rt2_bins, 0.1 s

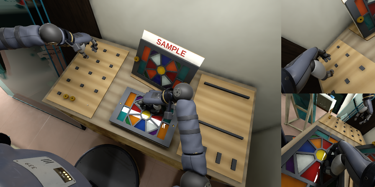R 474 -84 19, -21 1 -98, -15 99 4, 13, tips 17 27 107, 17 66 108, 7 44 67, -10 42 60, -22 41 54. L 550 304 113, 0 0 -100, -100 3 0, 35, tips 15 -22 124, 23 -72 125, 6 -72 126, -10 -40 66, -21 -39 59. Base. Camera 270 -194 708, 34 25 -91, 54 -84 -3

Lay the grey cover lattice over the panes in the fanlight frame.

0 128 128 128 128 128 128 229 128 127 128 128 130 128 128 128 129 128 128 128 128 128 128 128 128 128 128 128 128 161 128 128 128 128 128 128 128 128 128 128 128 128 128 128 128 128 128 128
